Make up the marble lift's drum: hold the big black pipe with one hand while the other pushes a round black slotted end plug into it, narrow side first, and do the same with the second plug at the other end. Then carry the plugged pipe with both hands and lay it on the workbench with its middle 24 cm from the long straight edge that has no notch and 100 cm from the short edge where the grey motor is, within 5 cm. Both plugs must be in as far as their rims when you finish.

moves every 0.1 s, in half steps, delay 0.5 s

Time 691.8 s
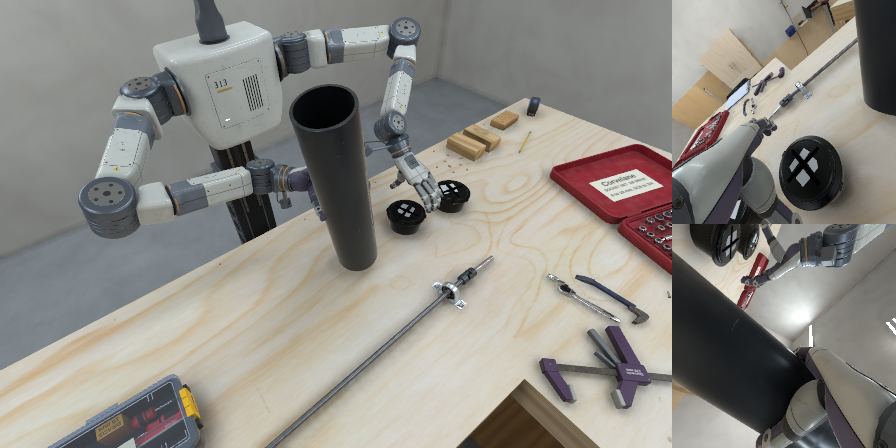C545 R491629396559505419580485558096t517487622i522612620m505610624r489610621l473609599e376610377 L539676446505600493442509581096t515532611i521375611m504374613r487374608l470378588e540596545

hold
R498496502
hold
hold
hold
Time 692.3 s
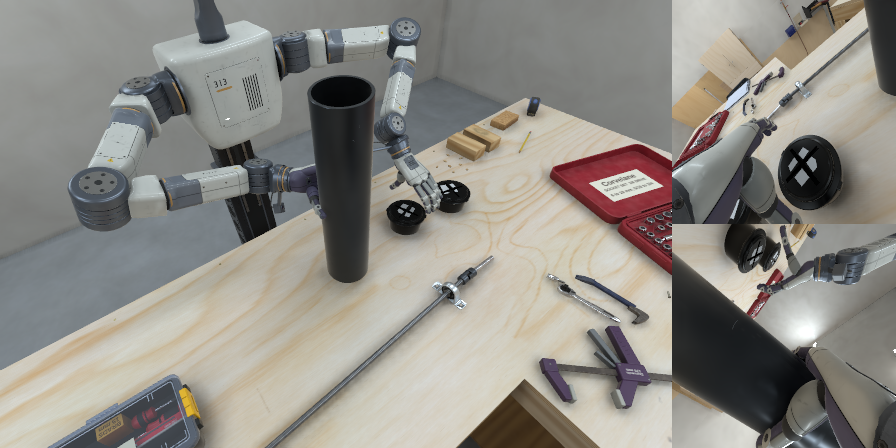C545 R491629396562500422578500562096t517487622i522612620m505610624r489610621l473609599e375603376 L539677446505600493442509581096t515532611i521375611m504374613r487374608l470378588e540596544

R498494504 L500498502
hold
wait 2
R498498500498500498500 L494504500i500499499r500502501l500501501
R498504500494500498500 L488510497t500496503i500501501m500502501
R498510500492500498500 L480520493t500499501i500502502m500501501
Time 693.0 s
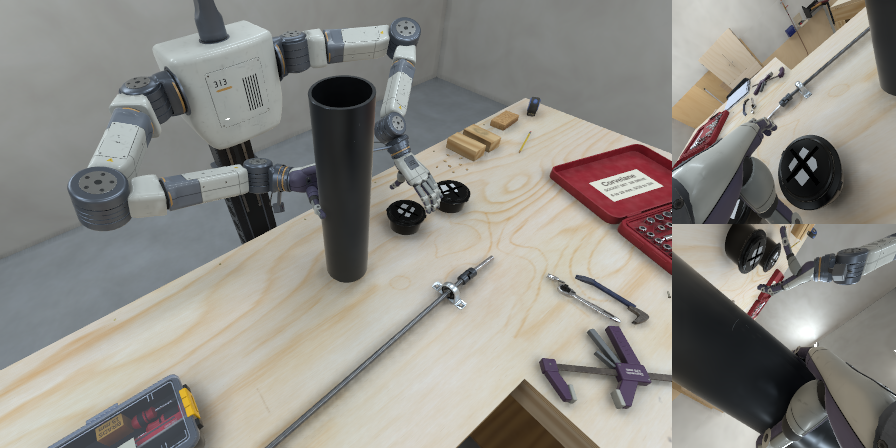C545 R491629396562501422578500562096t517487622i522612620m505610624r489610621l473609599e375603376 L539677447505600493442509581096t515532611i521375611m504374613r487374608l470378588e540596544

R498514502492500496500 L477528489t500496502i500501501m500501501
R496516502494500496500i501485504m500481502r500486503 L479534489t500492504i500503502m500503501
R496518502496500498500 L482532493t500501499i500500501m499500500
R498512500 L488528497500502502500m500499500
R500510500498500500500 L494526500
R500504502 L500518502500500500500
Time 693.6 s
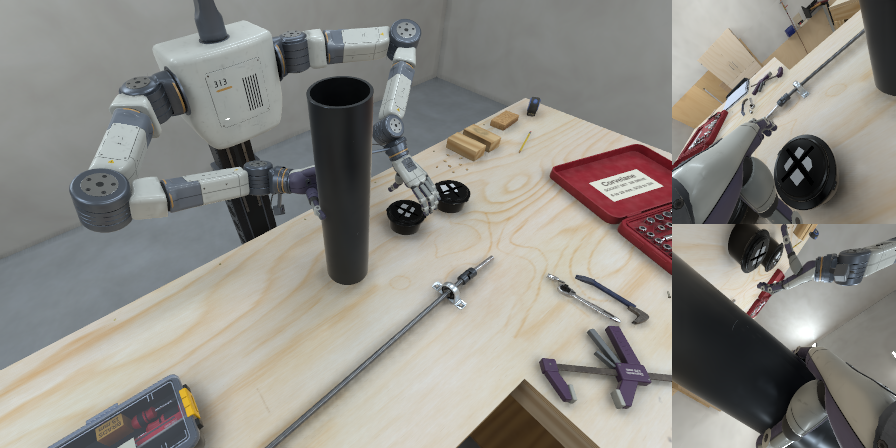C545 R491630396562497422578501562096t517487622i522612620m505610624r489610621l473609599e375605376 L537679446505600493442509581096t515530613i521375611m504376613r487375609l471379589e540597543

R500502502 L500512502t500501500
R498498502
hold
hold
Lt500496503i500508505m500506504r500504503l501503503
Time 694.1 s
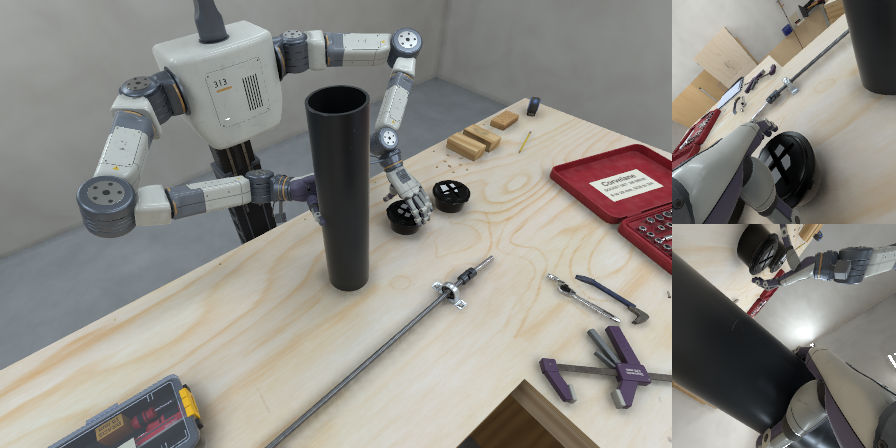C545 R490635396562494422578501562096t517487622i523611620m506610624r489610621l473609599e375609377 L534687444504600493442508581096t515530612i521376613m504375614r487375609l471379589e540602538

Lt500495503
Li500507505m500506504r500504503l501503503
Li500500499m500505503r500503503l501503503
Li500498499m500505504r500503503l500503503
Lt500499501i500498498m500505503r500504503l500504504
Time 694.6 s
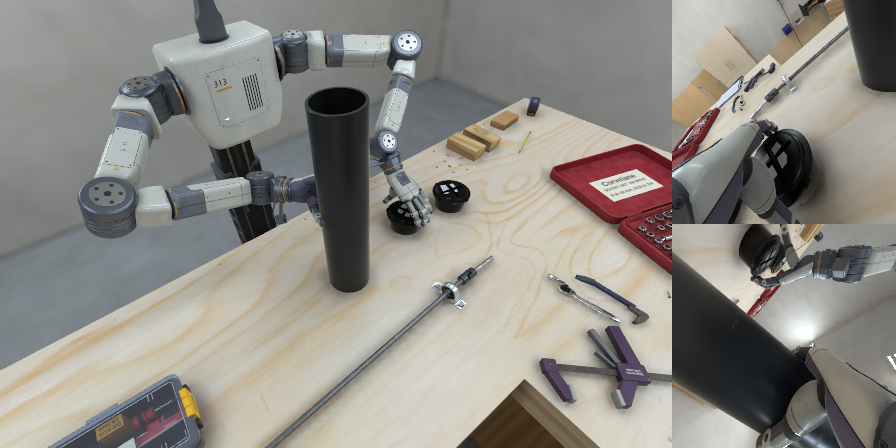C545 R490635396562493422578501562096t517487622i523611620m506610624r489610621l473609599e375610377 L534688444505600493442508581096t515531612i521376613m504375614r487375609l471379589e540603537

Lt500497502m500505503r500505503l500504504
Lt500496502m500506503r500505503l500505504
Lt500496502m500505503r500504503l500505504
Lt500496502i500499500m500505503r500504503l500504503
Lt500497502m500505502r500505503l500504503
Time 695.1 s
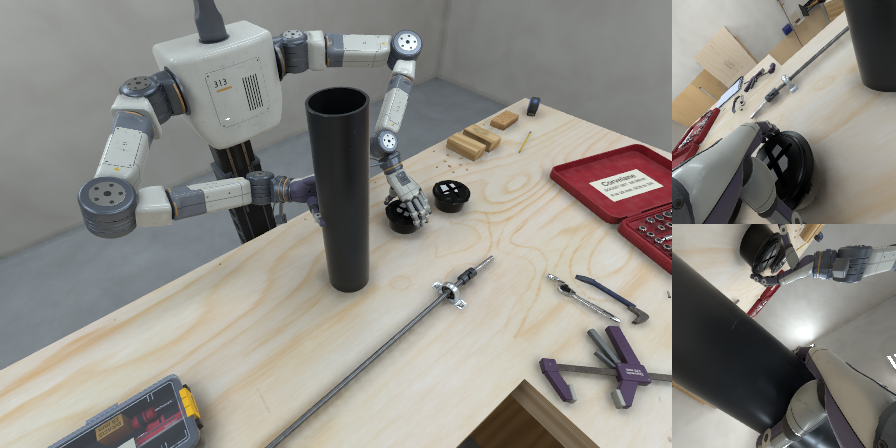C545 R490635396562493422578502562096t517487622i523611620m506610624r489610621l473609599e375610377 L534688444505600493442509581096t515525615i521381616m504384620r487381615l472385594e540603537

Rl501500500 Lt500497502m500500499r500506503l500507504
Lt500497501i500503501m500503500r500503501l500502501
Lt500482504i499511504m500507501
Lt501468505i499517506m500513502
Lt501465505i499517506m500515502
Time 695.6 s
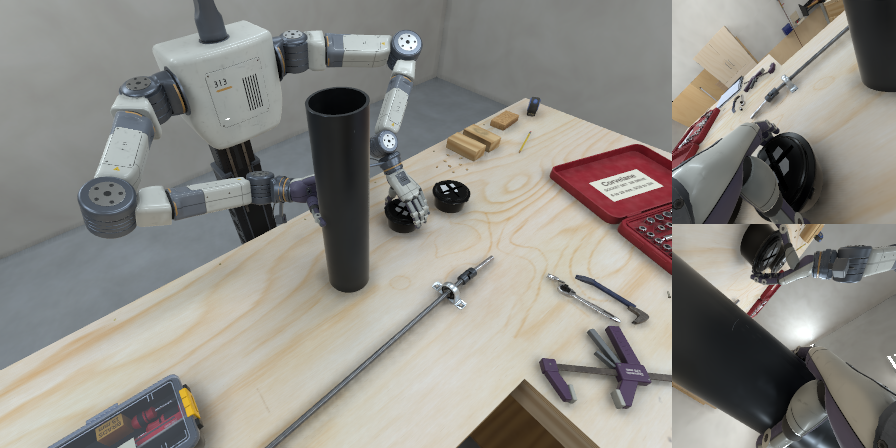C545 R490635396562493422578502562096t517487622i523611620m506610624r489610621l473609599e375610377 L534689444505600493442508581096t515520618i521380616m504391624r487388619l472391599e540603537

Li500514504m500519502r500507502l500501501
Lt499471503m501520503
Lr501508502
Lt498470502
hold
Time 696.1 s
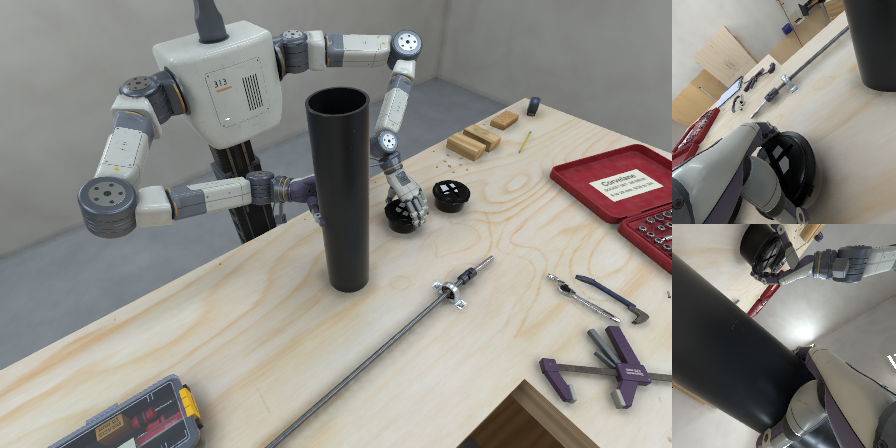C545 R490635396562494422578501562096t517487622i523611620m506610624r489610621l474609599e375610377 L534688444505600493442508581096t516510621i521389619m504391624r487391620l472394601e540603537

Lt496471502i499514504m502521502
L500496502
L498486502
L498466500498504500500t495472502
L496442498498508500500e501466516
Rt491530502i500484504l499499501 L496414496500510500500t494472501
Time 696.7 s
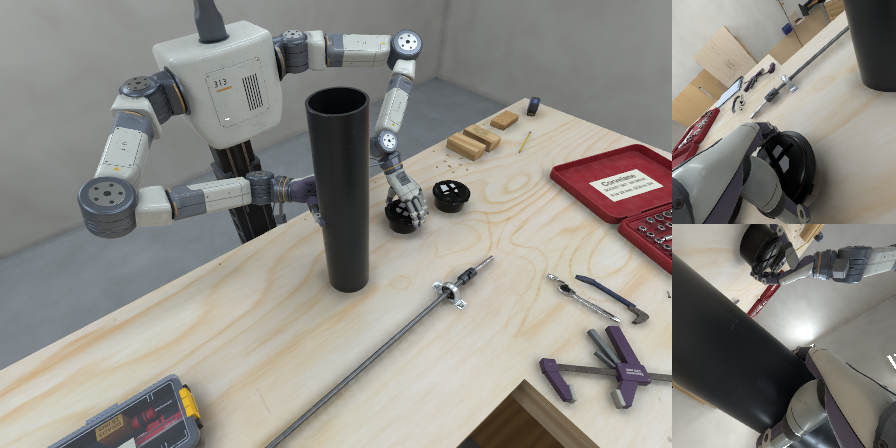C545 R490635396562494422578501562096t517487622i523611620m506610624r489610621l474609599e375610377 L534688444505600493442508581096t517509622i521389619m503390624r487392621l472395602e540603537

L494392496500514500500
L492374494500518500500t493472501i499516505
L492368494500520498500e492444530
L492360494500520498500t492473501m503525503r502510503e491444525
L490362493500522500500e491452525
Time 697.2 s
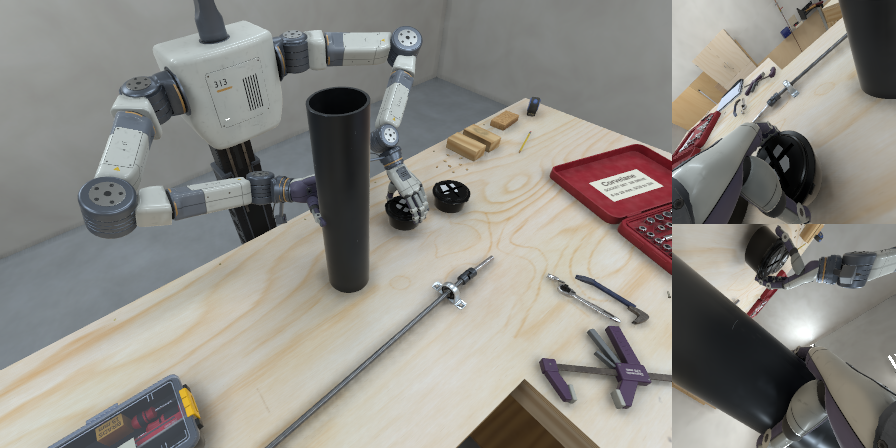C545 R491635396562494422578502562096t516487622i523611620m506610624r489610621l474609599e375610377 L533682444504600493444509582096t517510623i521388619m503390624r487391620l472395602e540599539

L490362493500522500500e489456517
L492360494500520500500e489456509
L490360493500520500500e490456501
L490360491500522500500t495474501i498517505r501512503
L488364491500522500500
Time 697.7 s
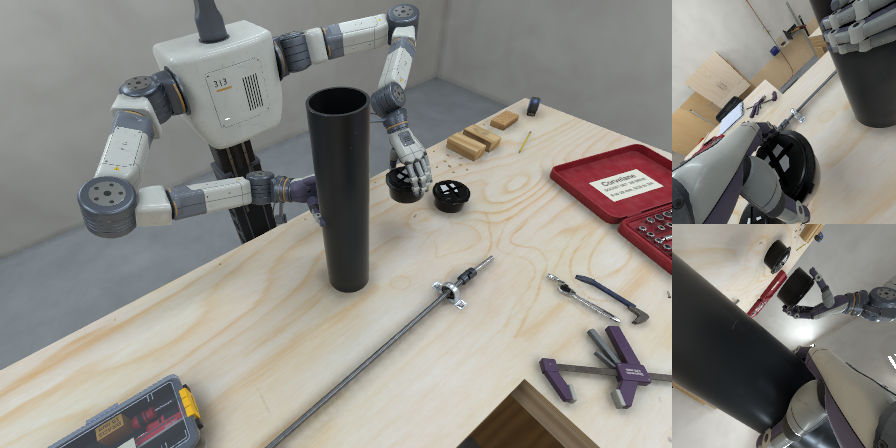C545 R490635396562493422578502562096t517487622i523611620m506610624r489611621l473609599e375609377 L532651442504600492457509590096t516509623i522386618m503388624r487390620l472395602e539586547

L487366489500520502500
L483366485500518500500e490448467
L479370481500518500500t496475501i497517505m502526503e488446461
L477374479500518500500e487446455
L475378475500518500500e485450449
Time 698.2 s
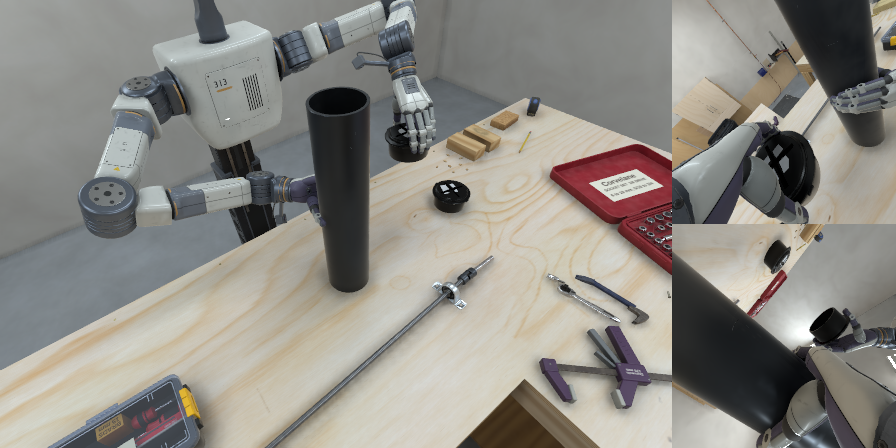C545 R490635396562493422578502562096t517487622i523611620m506610624r489610621l473609599e375610377 L530614440503600491475509597096t514509623i522387619m504388624r488389620l472395602e536575549

L476390467500516500500e481448441
L478406459500516500500e478452435
L479428445500514500500
L480446431500512500500t496476501r501513503
L481468417500510500500
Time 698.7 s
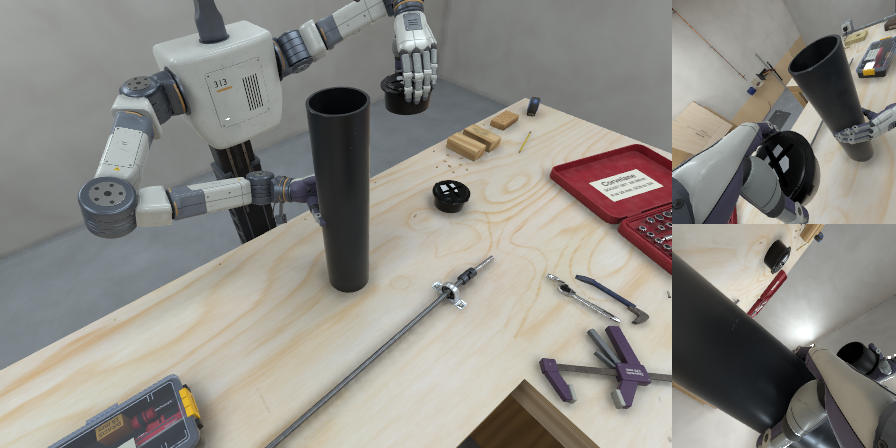C545 R490635396562493422578502562096t517487622i523611620m506610624r489610621l473609599e375610377 L526580435501600491493509599096t514509623i522387619m504388624r488390620l472395602e534562541

L483484409498508500500
L483492405498508498500
L485492409498508498500e461488410
Rt492530502m499480502l501500500 L485492421498506500500e459490419
L488492437498504500500t497475501m502526503
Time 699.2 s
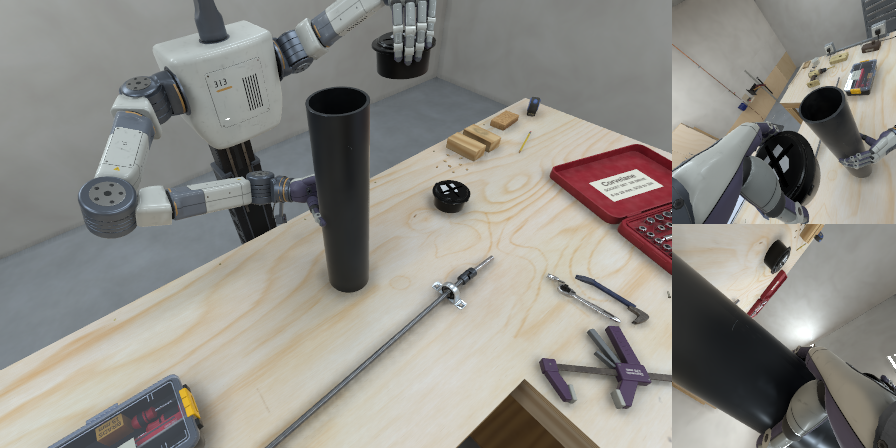C545 R490635396562493422578502562096t517487622i523611620m506610624r489611621l473609599e375610377 L520558422499600492506508599096t515509623i521387619m504388624r488390620l472395602e528551522

L492496457500504500500
L495496476
L498498492
L498498500498500498500
hold
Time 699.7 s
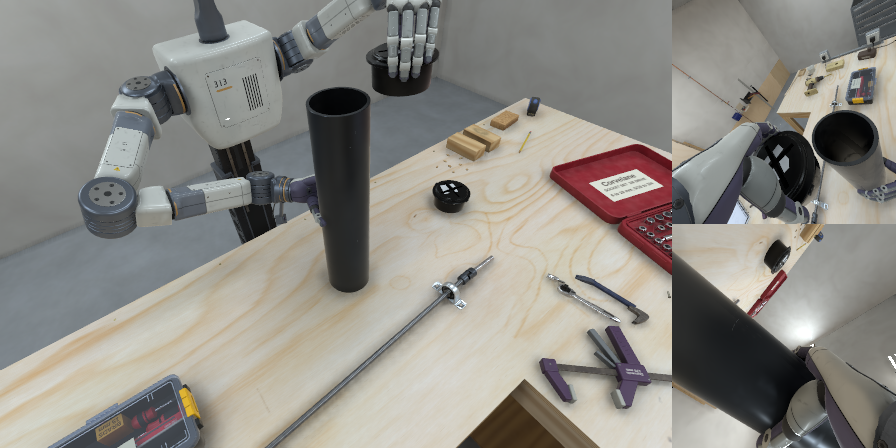C545 R490635396562493422578501562096t517487622i523611620m505610624r489610621l473609599e375610377 L516555398499600491514509599096t515510623i521387619m504388624r488390620l472395602e519548499

L498496504
hold
hold
L484498505t494475501
L463498512500500502500
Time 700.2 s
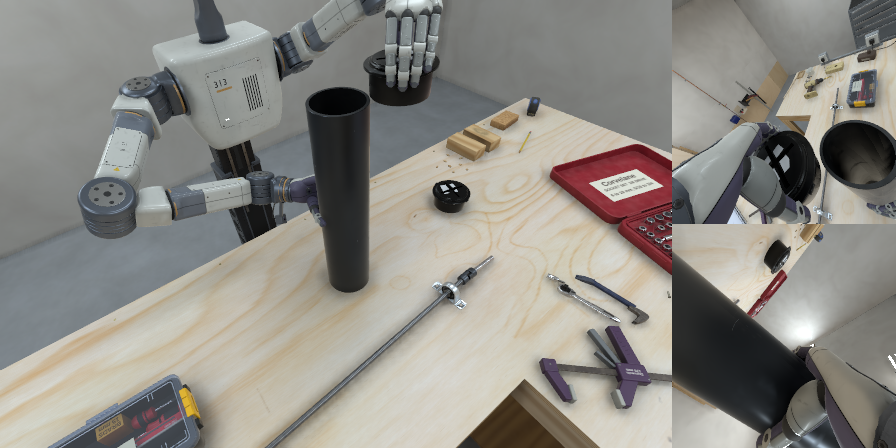C545 R490635396562494422578502562096t517487622i523611620m505610624r489610621l474609599e375610377 L515555392499600491516509598096t517510623i521387619m504388624r488391620l472395602e515548491

L439498518502500502500
L421496521
L411498523504500502500e495478522
Rr501486503l499499501 L415500523e493478520
L435506518502500502500e497486514
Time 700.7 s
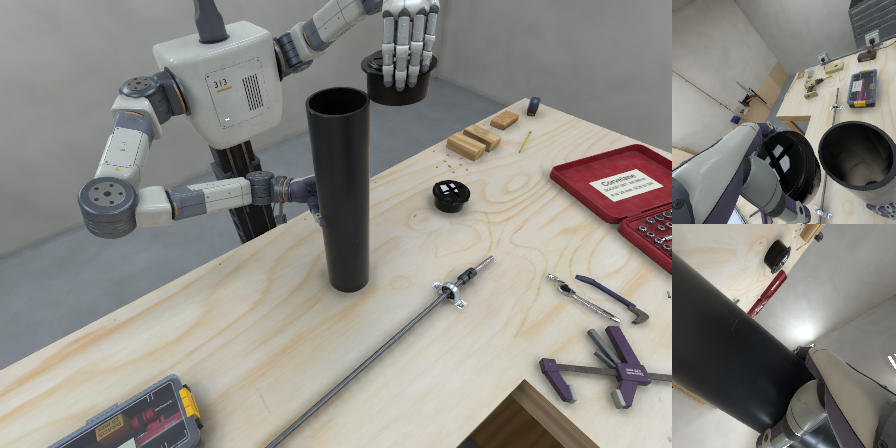C545 R491635396562494422578502562096t517487622i523611620m505610624r489610621l474609599e375610377 L513555392499600491516509598096t517510623i521387619m504388624r488391620l472395602e515548491

L455512513e501494510
L480520507
Rr500485504 L494522504
L500524502
L498524502
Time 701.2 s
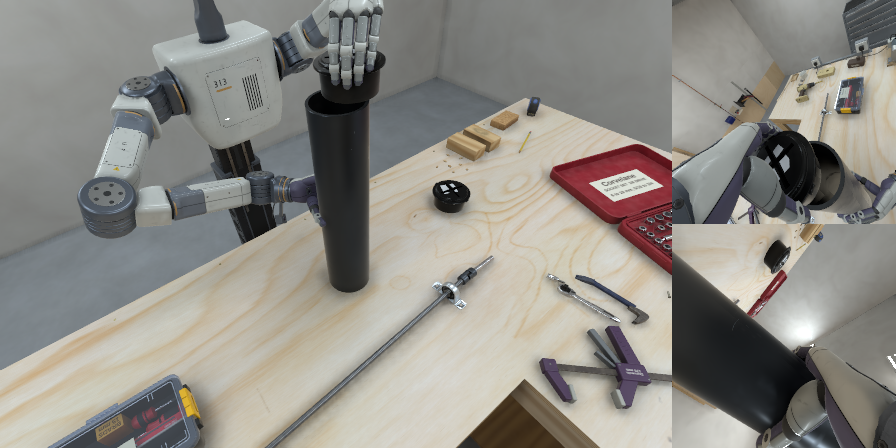C545 R490635396562493422578501562096t517487622i523611620m505610624r489610621l473609599e375610377 L493555397497600493515507599096t517510623i521387619m504388624r488391620l472395602e515544496

Rr500486503 L498524502
L498522502t493474501i497516505m503526503r502513504
L498522502
L498524502
L500522502r502515504
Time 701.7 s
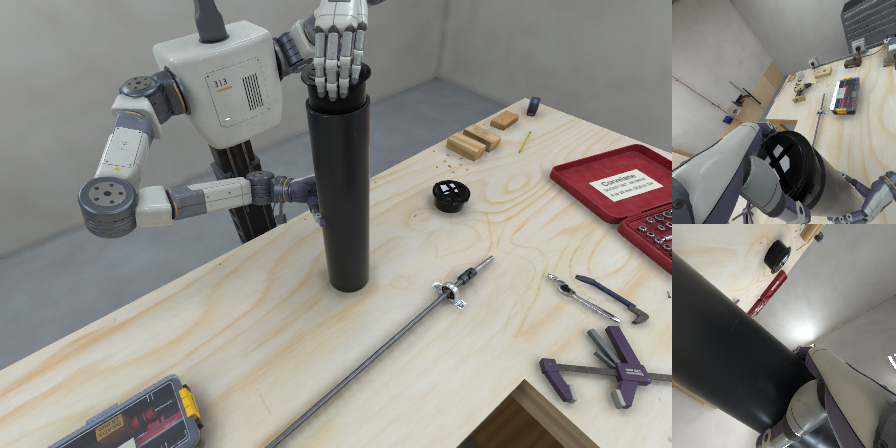C545 R490635396562493422578502562096t517487622i523611620m505610624r489610621l473609599e375610377 L490561398497600494515507599096t517510623i521387619m504388624r488391620l472395602e516544498

L500520502t494481502i498512504m502517503r501509503
L498516502t498493501i499504501m501507501r500504501e502500502
L498516502t500501500i500499499m500499500r500499499l500499499
L500516502t500503500i500497498m500498499r500498498l500497498
L500514502t500505499i500496497m500497498r500496497l500494496
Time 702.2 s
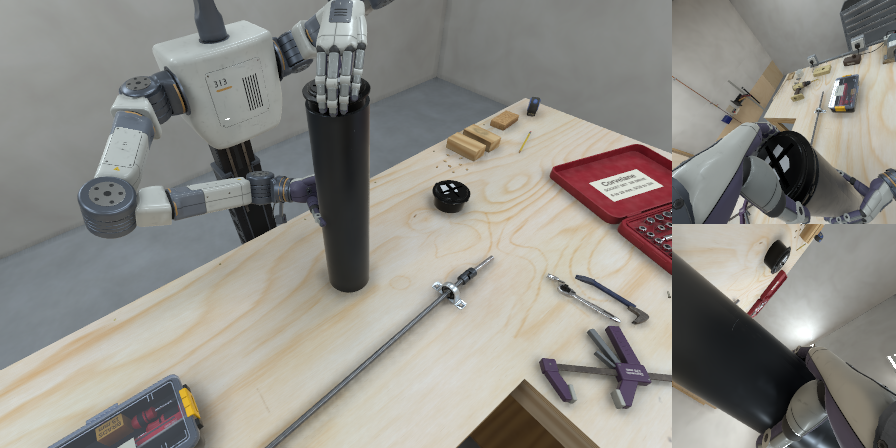C545 R490635396562493422578502562096t517487622i523611620m505610624r489610620l473609599e375610377 L489568398497600494515507599096t516510623i521387619m504388624r488390620l472395602e519547499

Ri500483505m500481502r500485504l501500500 L500508500t500513494i500487490m500488490r500485489l500488490
L498510502502500500500t500518488i500486489m500488489r501486489
L498512502t500515490i500490493m500494493r500493494l500493494
Rt491530502r500487503 L498514502t498504496i500499499m500502500r500502501l500496497
L498516502t499497501i500505505m500505503
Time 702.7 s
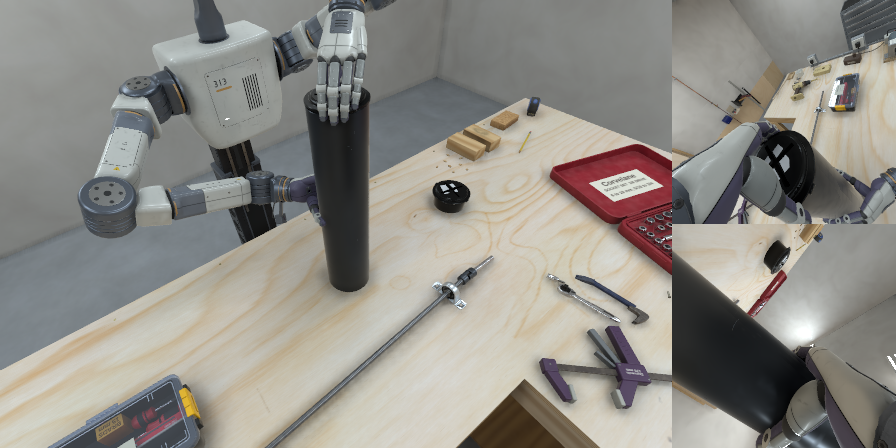C545 R490635396562493422578502562096t517487622i523611620m505610624r489610620l473609599e375610377 L490571398497600493515507599096t516515622i521383617m504384623r487387619l471393601e520548500

L498514502i500508507l500499499
L500512502i500507506r500501501
L500508502t500498501
L500508502t500496502i500504502m500502501r500504504l500504503
hold
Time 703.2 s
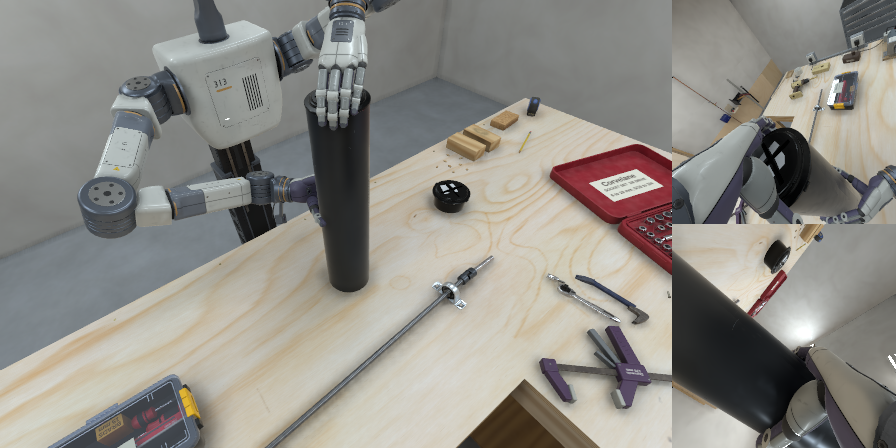C545 R490635396562494422578501562096t517487622i523611620m506610624r489610621l474609599e375610377 L489574398497600494515506599096t515530613i521371608m504376614r487377610l472383592e521549500

Lt500495502i500505502m500503501r500505504l500504504
Lt500496502r500502501
Lm500502501r500503501
Li500504503l500502501
L500506502m500501501
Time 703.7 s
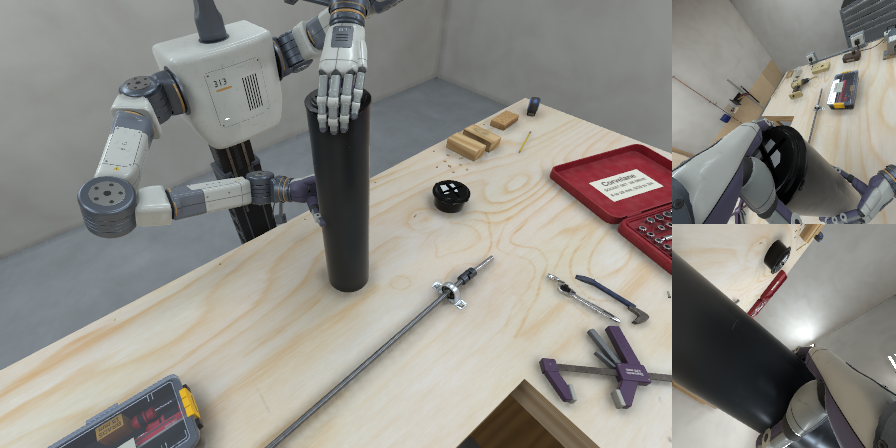C545 R490635396562494422578502562096t517487622i523612620m506610624r489610621l474609599e375610377 L489576398497600494515507599096t515528614i521376613m504379616r488380614l472385594e522550500

L500500502t499499500i500503502r500501500
L500492502t499500500i500502501
L500476502t500501500i500501500
L500458502t500502499i500498499m500498499r500498499l500499499e486482497
L504446508500498500500t501504498i500495496m500496497r500496497l500497498e484476501
L513444515500496500500t500505497i500495496m500495496r500494496l500496497e487478509
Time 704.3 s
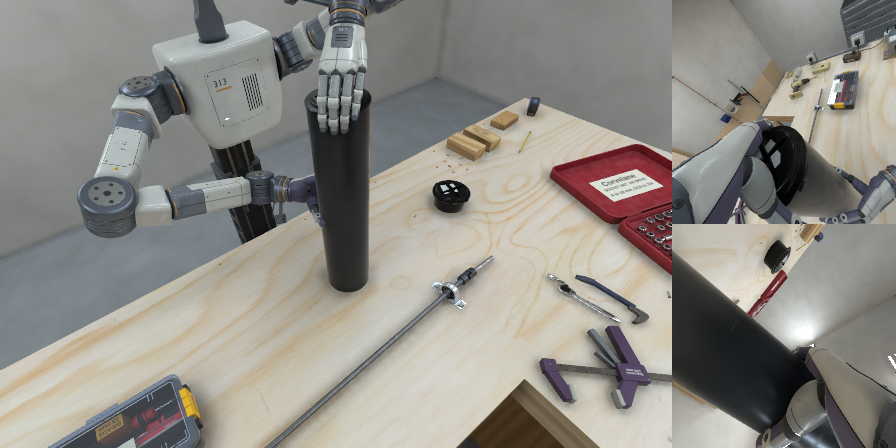C545 R490635396562494422578502562096t517487622i523611620m506610624r489611621l474609599e375610377 L489576398497600493515507599096t515525615i521378614m504382618r487382615l472389597e522550500

L530454530500490500500i500498499m500495496r500492494l499491491
L549466545500484500500t500504497m500496497l499493493
L571478560500478498500t500502498i500500501m500497498
L586490571500474498500e526502576
L590500577498470498500e527506584
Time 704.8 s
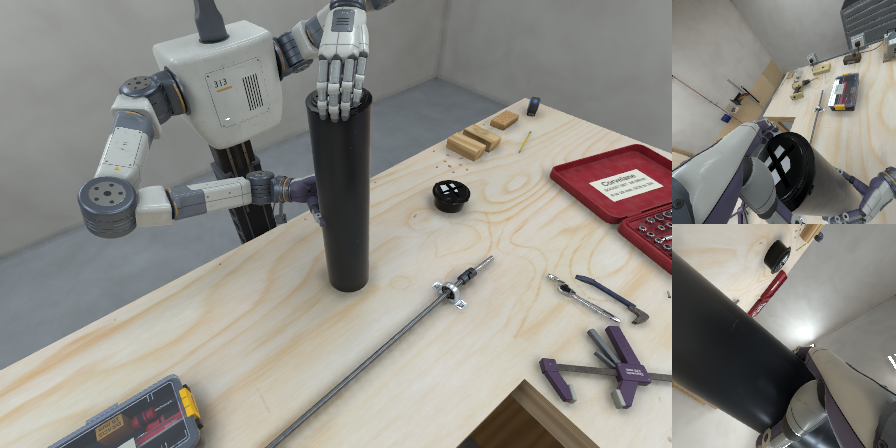C545 R490635396562494422578502562096t517487622i523612620m506610624r489610621l474609599e375609377 L490569398496600494515506599096t515526615i522377613m504381617r487381614l472387596e519547500

L588512577498470500500e527516584
Rl499500500 L586528573500472500500e527526580
L584548571500474498500e526534576
L582568567500476498500e528544576
L580582567500476498500e526552576
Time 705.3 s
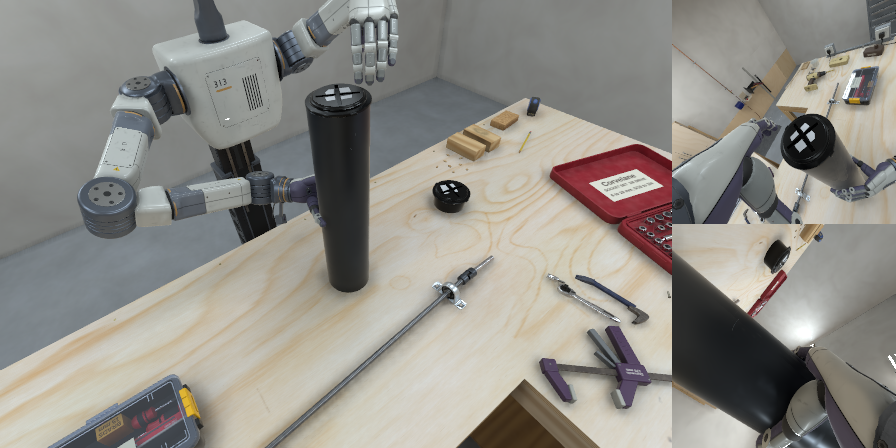C545 R490635396562494422578501562096t517487622i523611620m506610624r489610621l474609599e375610377 L505561410498600494499506600096t515532611i522375611m504375612r487373608l470379588e522545512

L578588567500476500500e522554573
L576588567500478500500e516556569
L578590567500478498500
L576592567502478498500
L575594562500478498500
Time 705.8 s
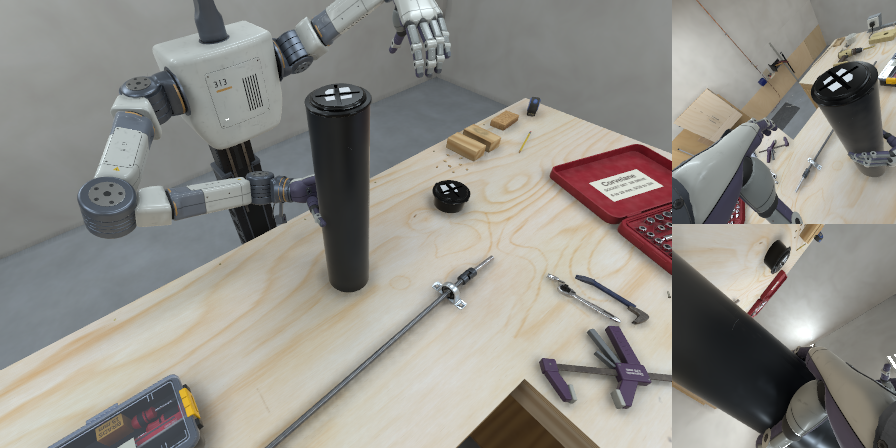C545 R490635396562494422578502562096t517487622i523611620m506610624r489610621l473609599e375610377 L527571429501600492475508596096t515532610i522374611m504374612r487373608l470379587e530553533

L571598560500478500500
L561602554500480500500
L553610547500484498500e493544544
L546618541500486498500
L542622536500486498500
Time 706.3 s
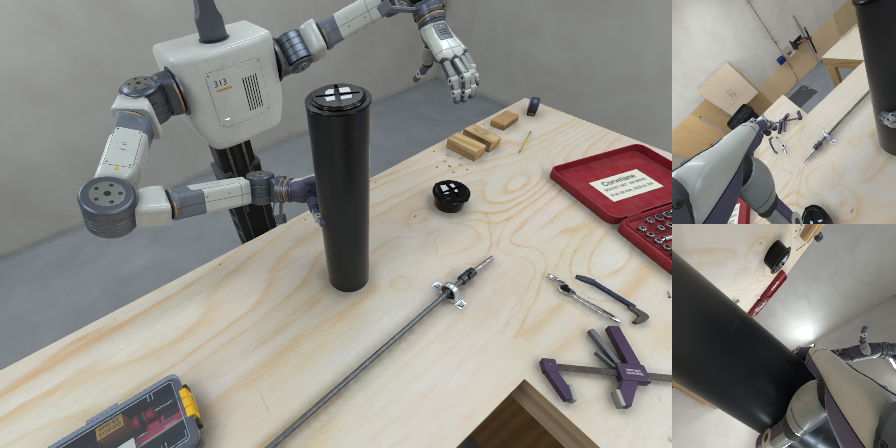C545 R490635396562494422578502562096t517487622i523611620m506610624r489610621l473609599e375610377 L548594446503600493455508589096t515532611i522374611m504374612r487373608l470379587e534568552

L538624534500488500500
L538624532500488500500
L536624532500488498500
L532618530500490498500
L527612524498492500500
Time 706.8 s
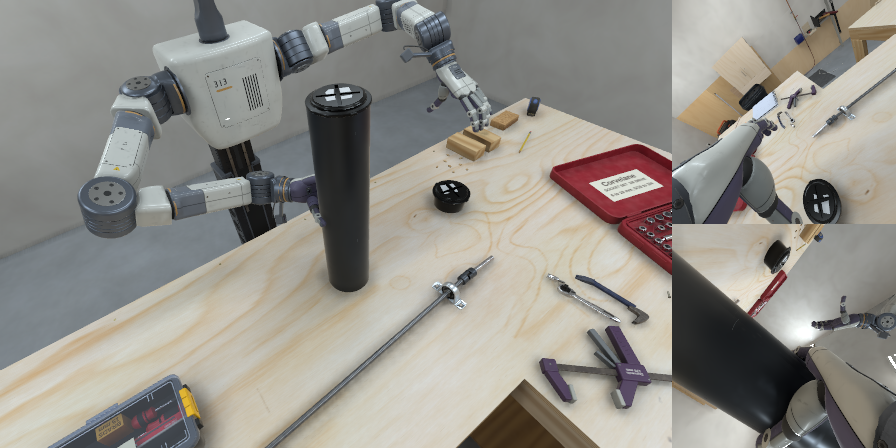C545 R490635396562494422578502562096t517487622i523611620m506610624r489610621l473609599e375610377 L564622459504600493441508581096t515532611i522374611m504374612r487373608l470379587e533582564

L519602517498494500500e509524486
L509586511
L504564506500498498500
L502542502
L498526502
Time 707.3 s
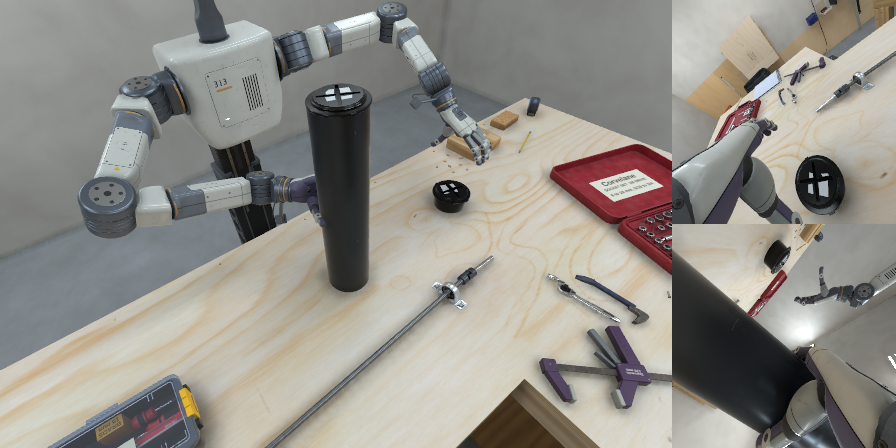C545 R490635396562494422578502562096t517487622i523611620m506610624r489610621l473609599e375610377 L574655467505600494433508574096t515532611i522374611m504374612r487373608l470379588e533590566

L498510502
L500502502
hold
hold
L494504498t500499501i500502501r500502502l500501501
